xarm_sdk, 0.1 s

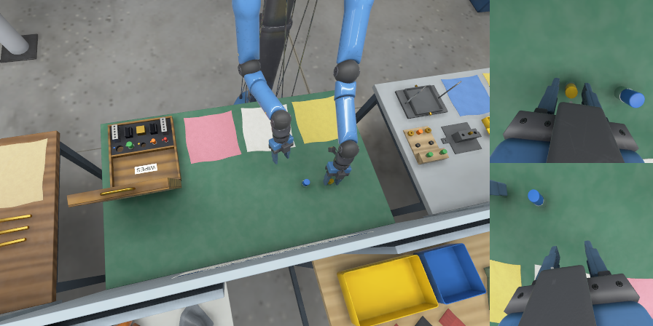R 577 -115 113, 36 11 -93, 29 -96 0, 51. L 708 116 38, 34 -5 -94, -16 -99 0, 46. Base. Camera 934 -427 1166, -32 13 -94, 19 98 7
right.set_servo_cartesian([576.6, -115.0, 112.9, 179.9, -22.3, 16.7])
right.set_gripper_position(458)
left.set_servo_cartesian([708.3, 116.1, 37.9, -179.9, -20.0, -9.1])
left.set_gripper_position(412)
base.move(0.0, 0.0, 0.0)

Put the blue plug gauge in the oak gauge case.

left.set_servo_cartesian([708.6, 116.1, 38.5, -179.9, -20.0, -9.1])
left.set_gripper_position(51)
base.move(0.0, 0.1, 0.0)
